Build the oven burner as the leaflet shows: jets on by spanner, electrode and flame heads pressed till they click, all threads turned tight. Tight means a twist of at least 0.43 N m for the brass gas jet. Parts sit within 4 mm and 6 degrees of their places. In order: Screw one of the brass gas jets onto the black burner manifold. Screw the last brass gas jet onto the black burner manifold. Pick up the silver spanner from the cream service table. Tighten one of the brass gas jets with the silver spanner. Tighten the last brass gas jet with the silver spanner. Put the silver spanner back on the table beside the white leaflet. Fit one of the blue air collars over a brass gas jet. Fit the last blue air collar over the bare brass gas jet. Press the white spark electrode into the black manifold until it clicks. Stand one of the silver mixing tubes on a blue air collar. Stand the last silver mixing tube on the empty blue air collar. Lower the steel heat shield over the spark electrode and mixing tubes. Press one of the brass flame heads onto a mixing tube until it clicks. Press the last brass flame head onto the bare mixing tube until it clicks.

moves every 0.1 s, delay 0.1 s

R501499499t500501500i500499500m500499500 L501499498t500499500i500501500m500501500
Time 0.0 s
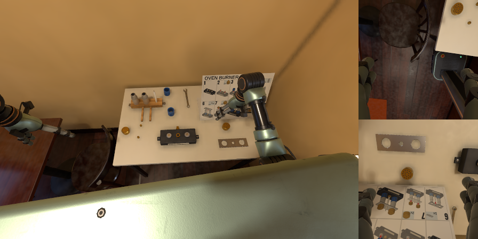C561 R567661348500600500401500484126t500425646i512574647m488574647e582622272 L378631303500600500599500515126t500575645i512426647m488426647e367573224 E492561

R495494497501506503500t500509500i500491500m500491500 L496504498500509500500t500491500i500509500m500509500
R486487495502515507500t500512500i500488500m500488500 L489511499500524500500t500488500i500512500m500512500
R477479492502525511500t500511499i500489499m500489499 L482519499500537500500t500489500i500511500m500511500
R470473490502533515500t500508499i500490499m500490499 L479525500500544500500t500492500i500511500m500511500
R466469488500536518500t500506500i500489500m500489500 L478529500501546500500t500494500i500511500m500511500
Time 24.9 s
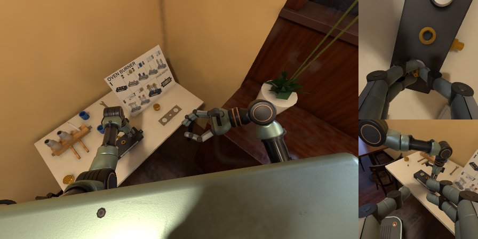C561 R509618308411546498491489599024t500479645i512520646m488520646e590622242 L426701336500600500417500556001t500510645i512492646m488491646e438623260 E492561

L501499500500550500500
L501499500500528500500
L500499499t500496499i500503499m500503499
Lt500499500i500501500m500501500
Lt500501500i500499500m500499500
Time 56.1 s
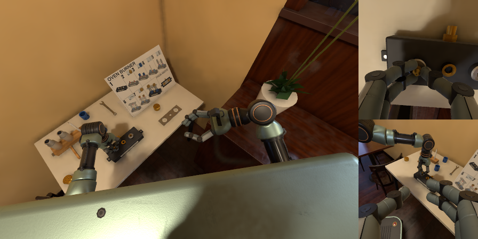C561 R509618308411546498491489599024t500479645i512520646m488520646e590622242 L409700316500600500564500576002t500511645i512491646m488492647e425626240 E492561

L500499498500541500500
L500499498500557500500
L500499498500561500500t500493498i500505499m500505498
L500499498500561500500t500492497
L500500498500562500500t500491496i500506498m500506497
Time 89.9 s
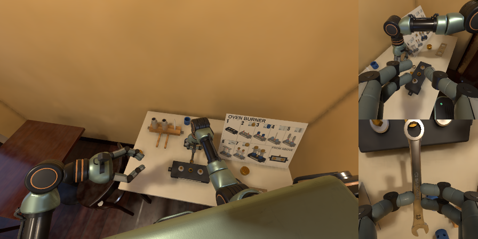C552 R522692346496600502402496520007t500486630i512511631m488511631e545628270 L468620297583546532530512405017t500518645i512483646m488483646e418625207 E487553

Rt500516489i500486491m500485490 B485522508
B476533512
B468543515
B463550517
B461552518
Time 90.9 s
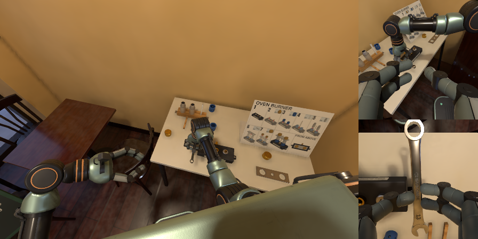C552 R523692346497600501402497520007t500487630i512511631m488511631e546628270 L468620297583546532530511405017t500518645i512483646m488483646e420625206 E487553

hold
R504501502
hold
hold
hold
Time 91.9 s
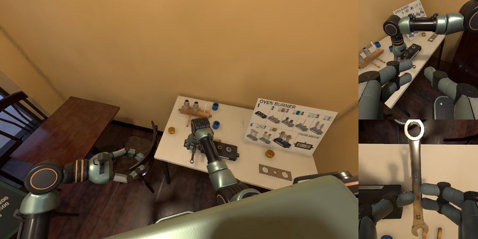C553 R522693345496600501402496520007t500487630i512511631m488511631e545628269 L468620297583546532530511405017t500518645i512483646m488483646e418624205 E487553

R513502494
R526505486
R540508479
R548510476
R551513475
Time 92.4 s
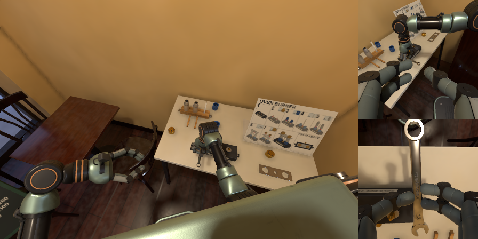C553 R536696339497600501402496520007t500487630i512511631m488511631e558630261 L468620296583546532530511405017t500518645i512483646m488483646e418624205 E487553

R546516478
R529520487
R512521494500501500500
R502515497
R499505499m500484489
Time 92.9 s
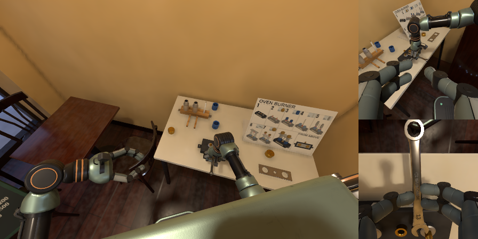C553 R549705333496600501402496520007t500486630i512511631m488511631e568630256 L467620297583547532530511405017t500518645i512483646m488483646e417624205 E487553

hold
hold
R499499503500498503500
R496500508500497505500
R497499510500498505500
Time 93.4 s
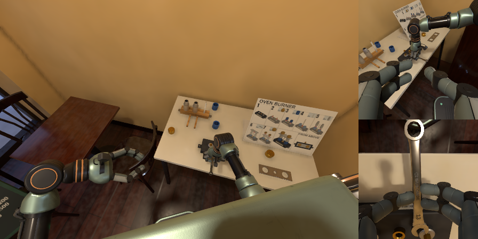C553 R548706334494600501402494519007t500486630i512511631m488511631e568630257 L468620297583547532530511405017t500518645i512483646m488483646e418624205 E487553

R498499507
hold
hold
hold
hold
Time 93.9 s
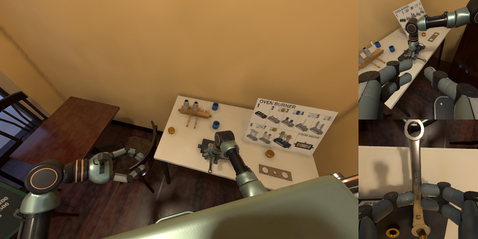C553 R548706336491600500402491518007t500486630i512511631m488511631e569630260 L468620296583547532530511405017t500518645i512483646m488483646e418624205 E487553

hold
hold
R499499500
hold
R500499499
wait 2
R501499500
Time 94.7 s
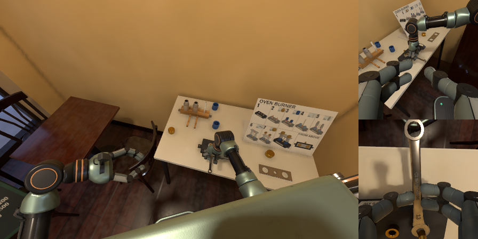C553 R547706336491600500402491518007t500486630i512511631m488511631e569630260 L468620296583547532530511405017t500518645i512483646m488483646e418624205 E487553

R501499501
hold
R500499501
R500499502
hold
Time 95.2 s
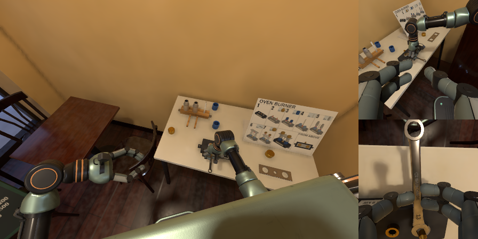C553 R547706337491600500402491518007t500486630i512511631m488511631e569629261 L468620296583547532530511405017t500518645i512483646m488483646e418624205 E487553

hold
hold
R500499502
R500499504
R500499506
R499499505500501500500
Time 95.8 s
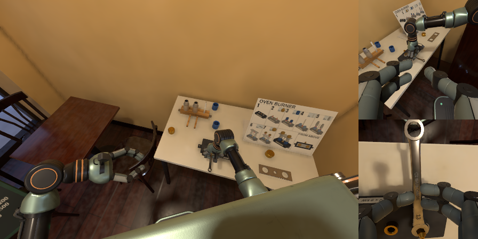C553 R547706339491600500402491518007t500486630i512511631m488511631e569629263 L468620296583547532530511405017t500518645i512483646m488483646e418624205 E487553

R496498504500506500500
R493498502500512500500
R492499501500515500500
R491499502500515500500
R491499503500516500500
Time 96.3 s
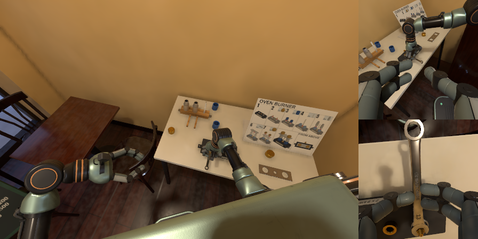C553 R545706341491600501405491531007t500486630i512511631m488511631e566629264 L468620296583547532530511405017t500518645i512483646m488483646e418624205 E487553

R491499504500515500500
R490499505500515500500
R490499506500516500500
R490499506501516500500
R490499507501516501500
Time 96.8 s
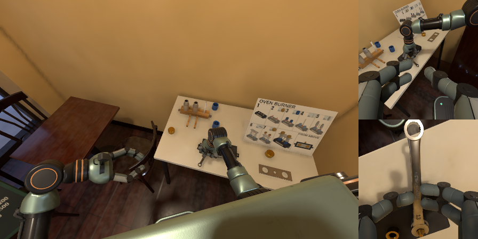C553 R540706343492600503417491556007t500486630i512510631m488510631e562629266 L467620297583547532530511405017t500518645i512483646m488483646e418624205 E487553

R490499509500515501500t500516490m500484488
R491498509500514501500
R493498507500510500500
R495498505
hold
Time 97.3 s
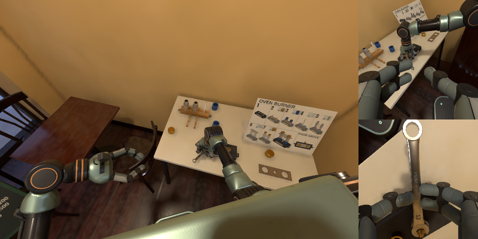C553 R537706346493600505433492574007t500486630i512510631m488510631e558629268 L467620297583547532530511405017t500518645i512483646m488483646e418624205 E487553

R497498503501500501500
hold
hold
R498498501501499501500
R500498500501497501500
R501499498501496500500
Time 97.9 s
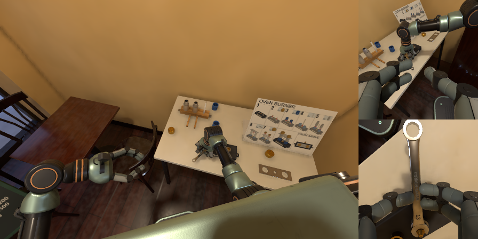C553 R537706346493600505433491573007t500486630i512510631m488510631e558629268 L467620297583547532530511405017t500518645i512483646m488483646e418624205 E487553

R501499497501496500500
R499499494
R496498490
R494497488
R495495489
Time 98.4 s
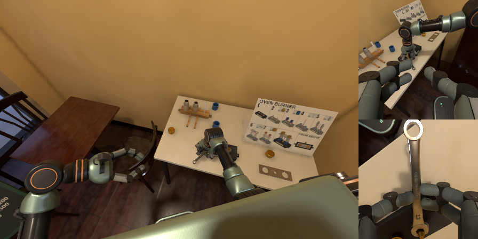C553 R537706343493600506430491571007t500486630i512510631m488510631e559630264 L467620296583547532530511405017t500518645i512483646m488483646e418624204 E487553

R497488493
R499484497
R500488499
hold
R501498499
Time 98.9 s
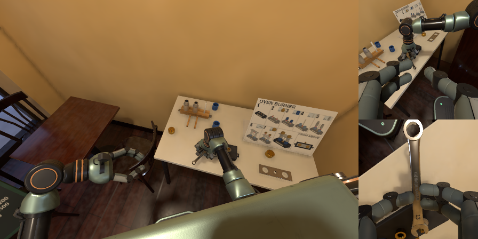C553 R536701341493600506430491571007t500486630i512510631m488510631e558630262 L468620296583547532530511405017t500518645i512483646m488483646e418624205 E487553

hold
R500499498
R497499496
R495498493
R504492492500497500500
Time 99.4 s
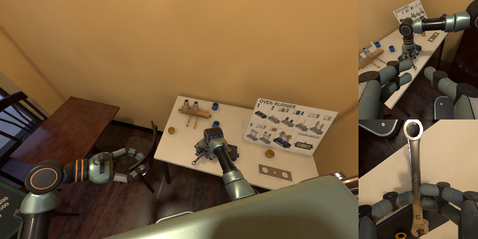C553 R534701340493600506430491570007t500486630i512510631m488510631e557630260 L468620296583547532530511405017t500518645i512483646m488483646e418624205 E487553

R519486490500493500500
R538488487499487499500
R551495483498481499500
R559500481498478500500
R560500480499477500500
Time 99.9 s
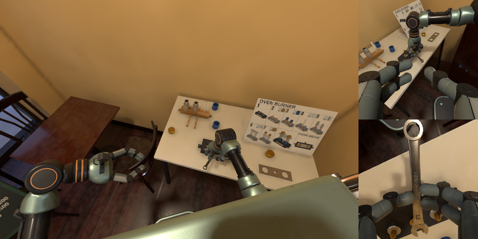C553 R551697334493600503416493554007t500486630i512510631m488510631e570630256 L468620296583547532530511405017t500518645i512483646m488483646e418624205 E487553

R554503482499479500500
R544508485499482500500
R527516490499489500500
R510520495
R500514499
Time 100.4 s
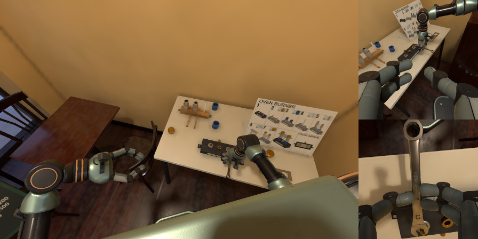C553 R572703327492600499404493528007t500486630i512510631m488510631e592623253 L467620297583547532530511405017t500518645i512483646m488483646e417624205 E487553

R499504500
hold
hold
R500502501500500498500
R500504504501499496500
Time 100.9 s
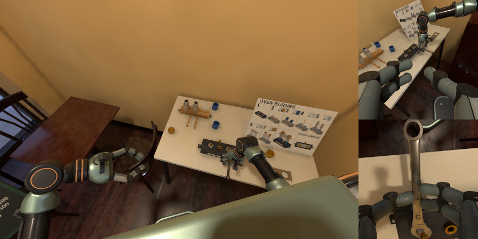C553 R572705327493600499404493528007t500486630i512510631m488510631e591624253 L467620297583547532530511405017t500518645i512483646m488483646e418624205 E487553

R499503505
R500500504500500498500
R500498502
R500498500
hold
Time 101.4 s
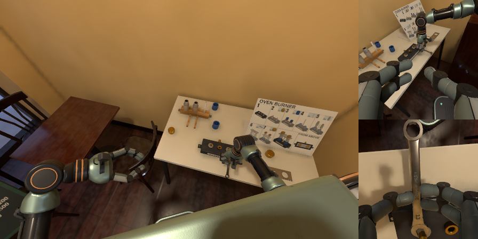C553 R572706330496600499404497527007t500486630i512510631m488510631e588625255 L467620297583547532530511405017t500518645i512483646m488483646e418624205 E487553

hold
R500499500
R499499501t500517489i500488492
R499499501
R500499501
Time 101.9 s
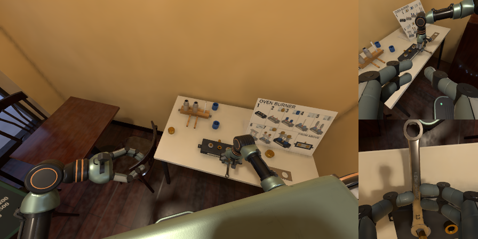C553 R572706330496600499404497527007t500486630i512510631m488510631e588625256 L467620297583547532530511405017t500518645i512483646m488483646e418624205 E487553

R500499502
hold
R500499501
hold
hold
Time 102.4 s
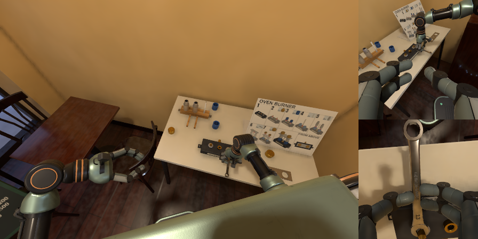C553 R572706331496600499404497527007t500486630i512510631m488510631e587625257 L467620297583547532530511405017t500518645i512483646m488483646e418624205 E487553

hold
R500499501
R500499503
R500499504
R499499504500501500500
R496498504501506500500
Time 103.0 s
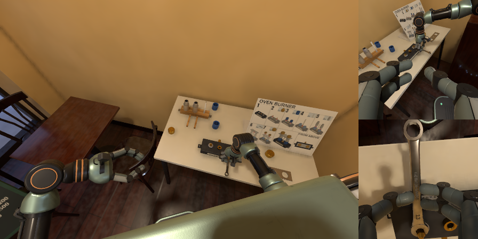C553 R572706333496600499404497528007t500486630i512510631m488510631e587625258 L467620297583547532530511405017t500518645i512483646m488483646e418624205 E487553

R492498504501513500500
R490499503500516500500
R490499504500517500500
R490499505500517500500
R489498506500517500500
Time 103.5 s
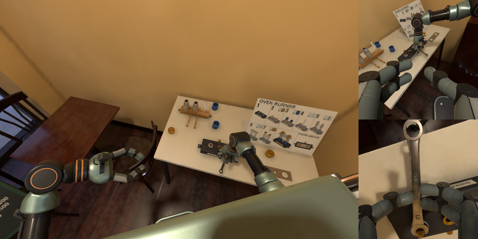C553 R567706335496600500415497552007t500486631i512510631m488510630e583627260 L467620297583547532530511405017t500518645i512483646m488483646e418624205 E487553

R489498508500517500500
R489498509501517501500
R490498510501517501500
R490498510501515500500
R492498508501510500500
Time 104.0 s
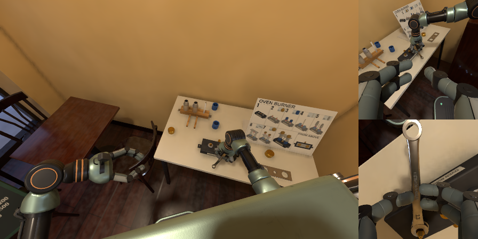C553 R563706339497600500431497573007t500486631i512509631m488510630e579627263 L467620297583547532530511405017t500518645i512483646m488483646e417624205 E487553

R495498506
Rt500516488i500489493m500486490
Rt500515490i500491495m500488492
Rt500513492i500493496m500490493
Rt500510493i500495497m500492494
R497498503t500508495i500497498m500494496
R498498502501499501500t500505496i500500499m500496497
R500499499501497501500t500505497i500501500m500498498
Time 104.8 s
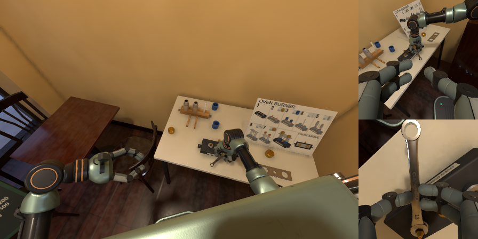C553 R562706340497600501436497577007t500485631i512508631m488509630e577628264 L467620297583547532530511405017t500518645i512483646m488483646e417624205 E487553

R501499498501496500500
R502499496500496500500i500499499m500498499
R499499493
R497499490
R495498489
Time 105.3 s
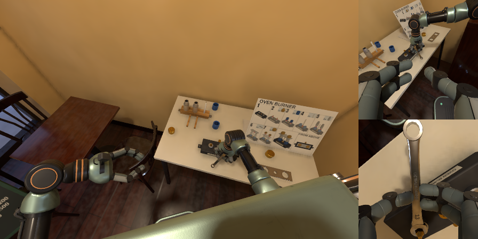C553 R563706338497600501432497573007t500485630i512509630m488509630e579627262 L467620297583547532530511405017t500518645i512483646m488483646e418624205 E487553

R496494491
R497488495
R499484498t500506496i500497498m500496498
R500488500
R501495499
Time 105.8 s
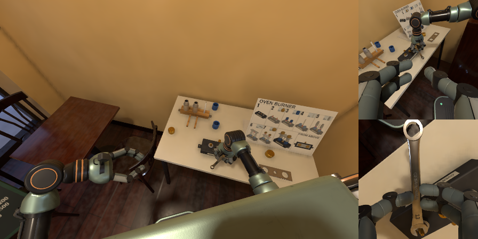C553 R562702335497600501432497573007t500485630i512510631m488510630e579628258 L468620297583547532530511405017t500518645i512483646m488483646e418624205 E487553

Rt500507496i500496498m500495498
Rt500508495i500495497m500495497
R499499498
R493499492
R487497487t500509494i500494497m500494497
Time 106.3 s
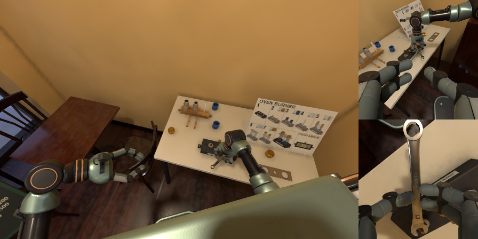C553 R561701335497600501432497573007t500485630i512510631m488510630e580628258 L467620296583547532530511405017t500518645i512483646m488483646e418624205 E487553

R489486490500499500500
R491474498501496500500t500510493i500493496m500493496
R480475508501485500500
R463485516500473500500t500511493i500492496m500492496
R451493523500464500500
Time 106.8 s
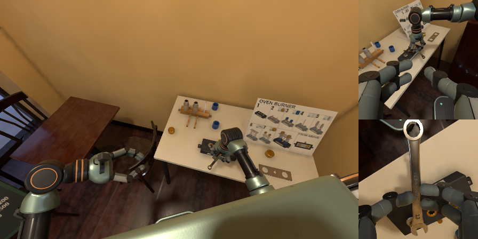C553 R550693335496600501419496558007t500486630i512510631m488510630e571629258 L467620297583547532530511405017t500518645i512483646m488483646e417624205 E487553

R447496525501461500500t500512492i500491495m500491495
R451498522501464501500
R459498518501469501500t500513491i500491494
R470498513502476501500
R480499509502484500500t500514490i500490493m500490494
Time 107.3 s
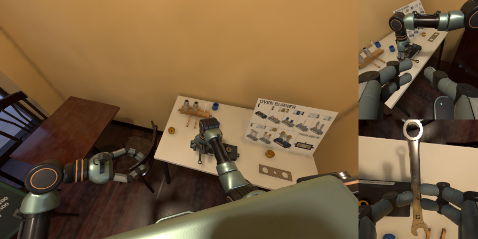C553 R529692345495600500400495507007t500486630i512510631m488510630e553629267 L468620296583547532530511405017t500518645i512483646m488483646e418624205 E487553

R490499504501491500500
hold
R500499499t500516489i500489493m500489494
hold
Rt500516488i500488492m500488493 B500499499
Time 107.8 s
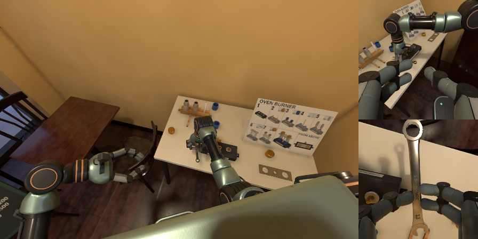C553 R525692347495600500400495495007t500486630i512510631m488510630e548628270 L468620296583547532530511405017t500518645i512483646m488483646e418624205 E487553

B497492489
Rt500517487i500487492m500487493 B492480473
B488471461
B488471462
B493481475
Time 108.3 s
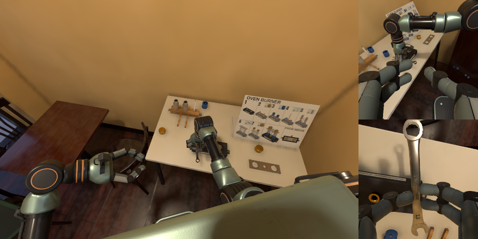C553 R525692346495600500400495496007t500486630i512510631m488510630e549628269 L468620296583547532530511405017t500518645i512483646m488483646e419625205 E487553

B500492490
B509496497
B519492497
B530487495
B539482494
